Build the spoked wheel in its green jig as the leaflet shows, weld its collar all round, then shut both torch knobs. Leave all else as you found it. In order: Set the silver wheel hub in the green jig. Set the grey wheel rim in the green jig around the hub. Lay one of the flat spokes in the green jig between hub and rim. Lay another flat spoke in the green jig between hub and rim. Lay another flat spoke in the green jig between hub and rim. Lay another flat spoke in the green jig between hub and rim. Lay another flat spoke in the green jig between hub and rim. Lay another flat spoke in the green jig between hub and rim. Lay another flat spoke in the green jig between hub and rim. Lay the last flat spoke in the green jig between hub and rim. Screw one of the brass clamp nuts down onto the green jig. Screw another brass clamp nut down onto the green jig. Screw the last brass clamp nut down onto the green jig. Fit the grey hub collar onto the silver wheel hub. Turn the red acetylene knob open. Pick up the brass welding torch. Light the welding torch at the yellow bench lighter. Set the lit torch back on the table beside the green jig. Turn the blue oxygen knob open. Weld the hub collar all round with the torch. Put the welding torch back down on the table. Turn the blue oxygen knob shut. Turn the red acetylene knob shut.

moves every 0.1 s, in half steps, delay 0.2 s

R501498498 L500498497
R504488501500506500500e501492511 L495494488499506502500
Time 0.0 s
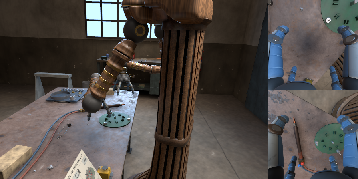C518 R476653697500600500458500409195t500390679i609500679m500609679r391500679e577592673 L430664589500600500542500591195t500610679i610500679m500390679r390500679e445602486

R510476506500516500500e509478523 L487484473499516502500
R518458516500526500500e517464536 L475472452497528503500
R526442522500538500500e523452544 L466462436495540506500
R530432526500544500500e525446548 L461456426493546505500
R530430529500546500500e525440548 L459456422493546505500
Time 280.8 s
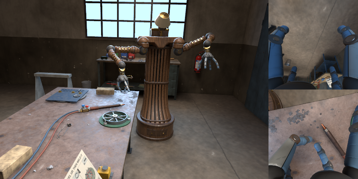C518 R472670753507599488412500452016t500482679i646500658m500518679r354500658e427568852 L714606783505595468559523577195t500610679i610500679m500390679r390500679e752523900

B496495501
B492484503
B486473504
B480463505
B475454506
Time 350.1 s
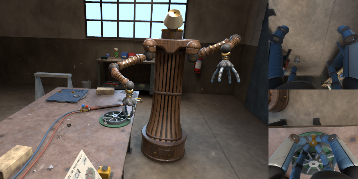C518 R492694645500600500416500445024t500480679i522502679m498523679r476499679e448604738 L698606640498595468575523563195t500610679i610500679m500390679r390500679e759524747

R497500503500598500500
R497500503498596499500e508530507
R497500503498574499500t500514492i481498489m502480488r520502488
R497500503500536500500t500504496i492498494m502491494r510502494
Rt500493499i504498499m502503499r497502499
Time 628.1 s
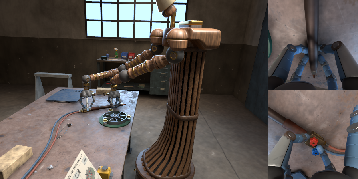C518 R386693690500600501403500476041t500470679i643500660m500530679r354500658e474608745 L451704721502600501409501541036t500531677i525493676m506475676r473506675e485597628

Lt500502499i501501499m498498499r498499499
Lt500509500i513504500m496487500r490497501
Lt500517501i522505501m495479501r480495503
Li522507502m495479502r483495504
Lt500506501i511504502m497490502r491497503
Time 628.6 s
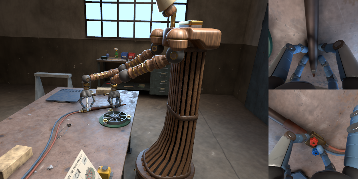C518 R386693690500600501403500476041t500470679i643500660m500530679r354500658e474608745 L451704721503600502409502541047t500536677i530493676m505469676r468506675e485597628

Lt500499500i502502501m499498501
hold
Lt500499500r500499500
hold
hold
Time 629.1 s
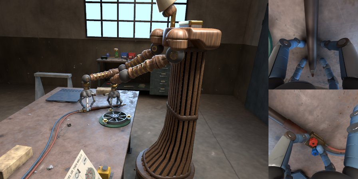C518 R386693690500600501403500476041t500470679i643500660m500530679r354500658e474608745 L451704721503600502409502541076t500548678i548500679m500452679r453501679e485597628

hold
R503478497
R503454497 L501494498
R503426500 L501478498
R503408505t500497500m500503500e487466521 L503460497
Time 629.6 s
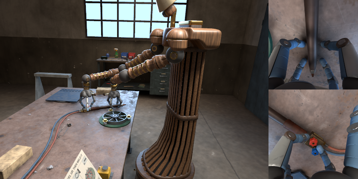C518 R386691690500600501403500476041t500470679i643500660m500530679r354500658e473608745 L451704721503600502409502541075t500547679i547500679m500452679r453500679e485597628

R503396518t500492500m500509500e486458528 L504446495
R505392531t500487500m500514500e491458532 L504440490t500503500i503500500m500497500r497500500
R504396541t500484500m500517501e494460534 L508436478t500509500i509500500m500491500r491500500
R505406546t500483500m500518501e497462534 L514438459t500514500i514500500m500486500r486500500
R505428536m500512500e497470524 L521436433t500514500i514500500m500486500r486500500e467480419
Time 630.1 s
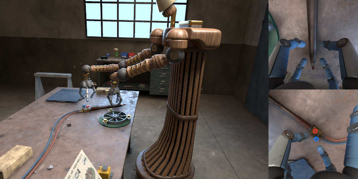C518 R386664695499600501403499476060t500460679i643500660m500540679r354500658e472597756 L451691719502600502409501541078t500549679i549500679m500451679r451500679e478592620

R504452522e497478513 L526432409e467478397
R502476510 L530432399m500495500e474482390
Rm500501500 L530432399e481482396
L530436404e487480404
L528442413r499500500
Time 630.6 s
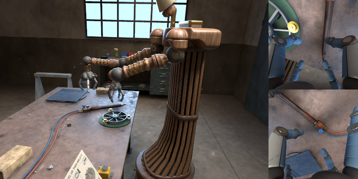C518 R387650702499600500403500476089t500445679i643500660m500554679r354500658e473593760 L456675701501600503409500540108t500564679i563500679m500436679r437500679e471587597

L521456433
L514470456
R503498500 L508486478
hold
hold
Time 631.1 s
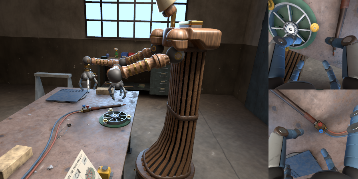C518 R387650702500600501403500476089t500445679i643500660m500554679r354500658e473593760 L462661680502600502409501541109t500565679i564500679m500436679r436500679e469583574

L503498500
hold
hold
hold
hold
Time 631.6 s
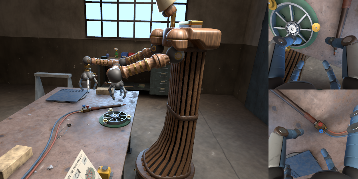C518 R387650702500600501403500476089t500445679i643500660m500554679r354500658e473593760 L462661680503600501409502541109t500565679i564500679m500436679r436500679e469583575

hold
hold
hold
hold
hold
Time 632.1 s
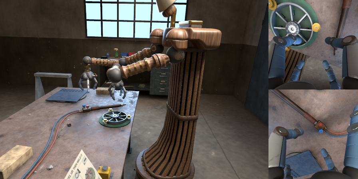C518 R387650702500600501403500476089t500445679i643500660m500554679r354500658e473593760 L462661680503600501409502541109t500565679i564500679m500436679r436500679e469583575

hold
hold
hold
hold
hold
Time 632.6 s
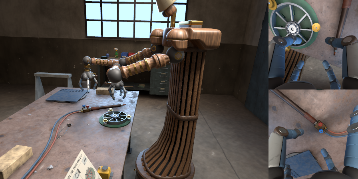C518 R387650702500600501403500476089t500445679i643500660m500554679r354500658e473593760 L462661680503600501409502541109t500565679i564500679m500436679r436500679e469583575

done
